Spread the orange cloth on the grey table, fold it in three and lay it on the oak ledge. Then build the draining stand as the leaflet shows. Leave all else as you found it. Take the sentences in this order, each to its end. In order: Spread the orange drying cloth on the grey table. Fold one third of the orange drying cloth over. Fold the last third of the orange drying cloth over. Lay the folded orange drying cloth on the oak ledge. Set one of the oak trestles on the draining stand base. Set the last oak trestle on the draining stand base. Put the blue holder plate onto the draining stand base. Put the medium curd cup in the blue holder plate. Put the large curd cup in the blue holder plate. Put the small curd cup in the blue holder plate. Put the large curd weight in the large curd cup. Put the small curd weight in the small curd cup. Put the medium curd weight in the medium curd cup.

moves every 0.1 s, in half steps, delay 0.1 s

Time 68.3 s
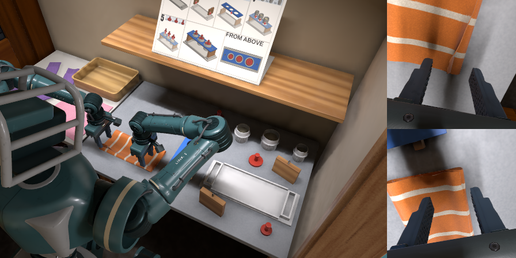C547 R460740433502600504453504412048e517659393 L414741457502600504453504412048e343660458

R498500501
R486510508500500496500e476494520 L496510502501500497500
R472520515498500492500e459502538 L492520502
R465534519499500489500e449510545 L490536503502500495500
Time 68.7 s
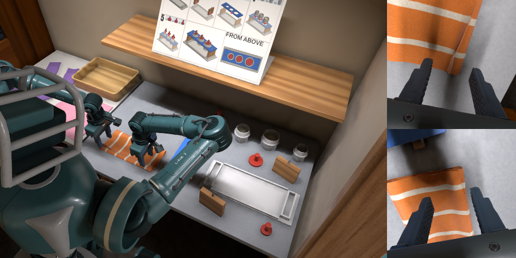C547 R458742434504600504453505412048e513659397 L414742457503600504453505412048e342661458

R468542517500500491500 L494544506502502495500
R483544511499500494500 L497546504
R496536505 L499536503
R501524502 L500522500
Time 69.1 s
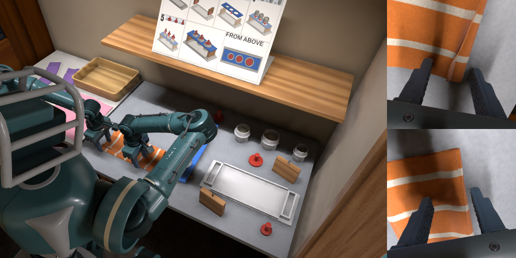C547 R453750437509600502453506412048e506663403 L413751458505600505452507412048e341666459

L500508500
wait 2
R500502500
hold
R500504500
